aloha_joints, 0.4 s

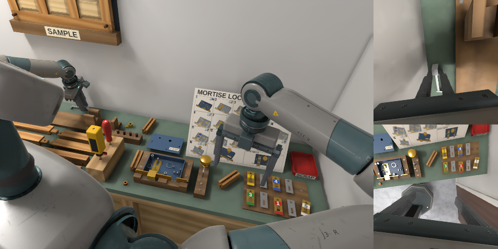R joints 111 57 -89 128 -70 97 -107, 446 -271 269, 0 0 -100, 0 -100 0, 128. L joints 99 65 -123 78 -91 53 -54, 660 617 22, 26 10 -96, -90 -34 -27, 23. Torso joints 688. Base. Camera -41 -332 805, 69 34 -64, 47 -88 5
[1.734, 1.130, -2.148, 1.365, -1.584, 0.932, -0.943, 0.18, 1.931, 0.994, -1.555, 2.241, -1.219, 1.694, -1.871, 1.00, 0.688, 0.000, 0.000, 0.000]

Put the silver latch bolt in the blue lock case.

[1.732, 1.128, -2.147, 1.362, -1.581, 0.932, -0.946, 0.11, 1.930, 0.992, -1.555, 2.238, -1.219, 1.694, -1.873, 1.00, 0.688, 0.000, 0.000, 0.001]
